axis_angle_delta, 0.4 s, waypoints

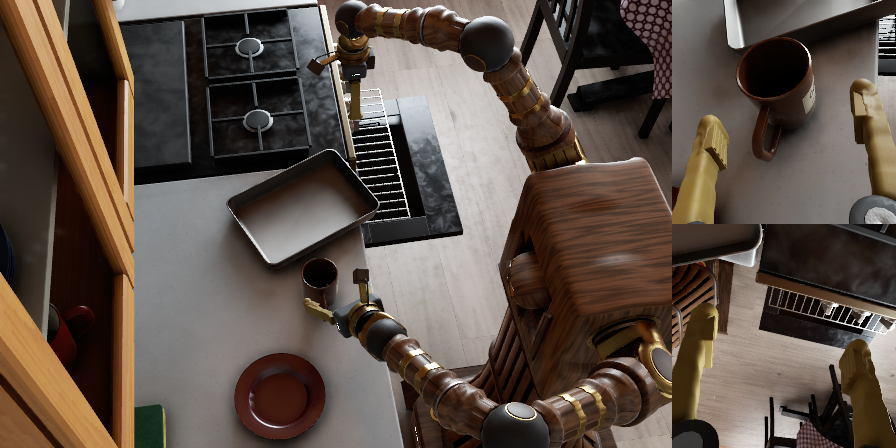R 409 -489 1071, 0 0 -100, 0 -100 0, 100. L 505 -48 1000, 30 -78 -54, -93 -36 0, 100. Camera 615 692 2330, -8 -56 -83, -99 14 0

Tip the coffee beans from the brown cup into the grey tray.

right position: 0.0 0.0 0.0
left position: 2.3 -5.4 -3.7; rotation: -0.51 -0.60 0.62 0.2
